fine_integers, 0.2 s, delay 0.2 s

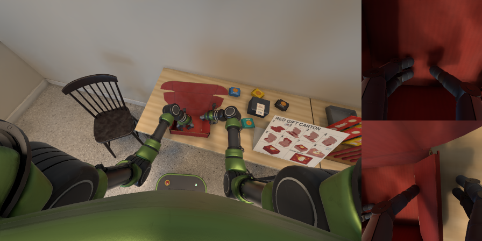R 531 -133 851, 26 19 -95, -4 -98 -20, 56, tips 0 -12 146, 12 63 147, -12 60 148. L 476 -1 820, 0 -5 -100, -2 -100 5, 25, tips 0 22 145, 12 -21 146, -12 -20 146. Base. Camera 92 4 1700, 45 3 -89, 7 -100 0
53111,-13342,85086,-29160,1001,-3869,5628,0,-1189,14629,1152,6333,14686,-1151,5965,14760,47616,-61,82013,30927,-361,84,2521,0,2174,14501,1151,-2073,14632,-1152,-2042,14618,0,0,0

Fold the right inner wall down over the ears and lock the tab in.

53512,-14941,84409,-28066,1173,-3737,4225,0,-671,14336,1151,6324,14694,-1151,5925,14767,47618,20,81210,30856,-395,-7,3184,0,2182,14497,1151,-2326,14799,-1152,-2986,14946,5,-30,-5
